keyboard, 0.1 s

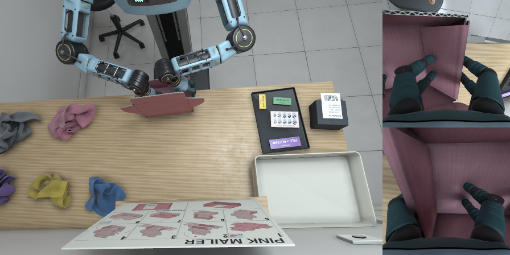R -278 974 401, -4 100 -1, 99 4 10, 68, tips 19 -45 131, 19 39 131, -19 40 131, -19 -45 131. L -104 937 429, 26 97 2, 96 -26 9, 42, tips 19 29 131, 19 -29 132, -19 -29 131, -19 30 131. Base. Camera 1793, -8 96 27, 100 9 0

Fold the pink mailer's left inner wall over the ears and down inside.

L> d1 f2 j1 x6 thumb 0 -4 0 index 0 4 -1 middle 0 3 -1 ring 0 -3 -1
